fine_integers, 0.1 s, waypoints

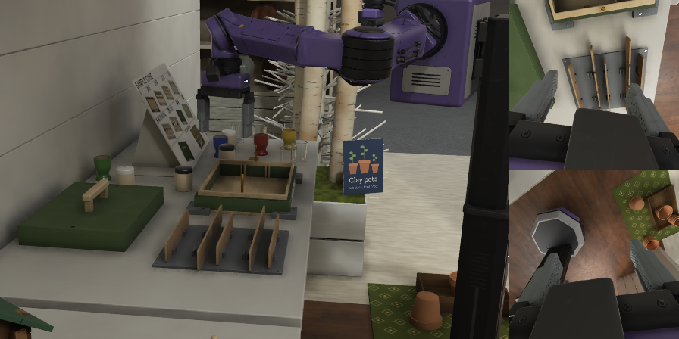R 342 -421 321, 0 0 -100, 0 -100 0, 94. L 409 456 217, 0 0 -100, -100 -1 0, 94. Base. Camera -249 1696 533, 41 -87 -28, -90 -43 2
34194,-42075,32125,-31407,5,5,9400,40909,45621,21683,22269,-22153,38,9400,0,0,0

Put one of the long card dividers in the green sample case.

34231,-41916,32152,-31354,80,54,9400,40969,45694,21664,22248,-22114,-23,9400,10716,1569,2968
